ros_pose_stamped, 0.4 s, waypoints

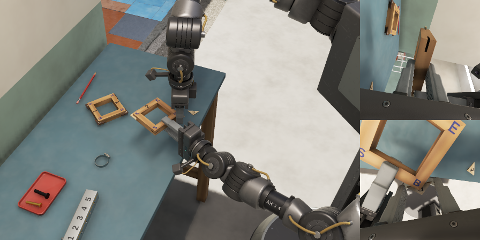R 475 -333 134, 1 0 -100, -41 -91 0, 44. L 524 -317 124, 36 -93 0, 0 0 100, 19. Camera 814 457 1014, -27 -63 -73, -92 39 1
right_pose: {position: {x: 0.4746, y: -0.3327, z: 0.1345}, orientation: {x: -0.978, y: 0.210, z: -0.003, w: 0.001}}
right_gripper: {position: 0.0445}
left_pose: {position: {x: 0.5239, y: -0.3172, z: 0.1241}, orientation: {x: 0.696, y: 0.130, z: 0.130, w: 0.694}}
left_gripper: {position: 0.0190}

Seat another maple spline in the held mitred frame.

right_pose: {position: {x: 0.4662, y: -0.3284, z: 0.1332}, orientation: {x: -0.979, y: 0.206, z: 0.002, w: 0.002}}
left_pose: {position: {x: 0.5240, y: -0.3173, z: 0.1244}, orientation: {x: 0.696, y: 0.130, z: 0.130, w: 0.694}}
left_gripper: {position: 0.0001}
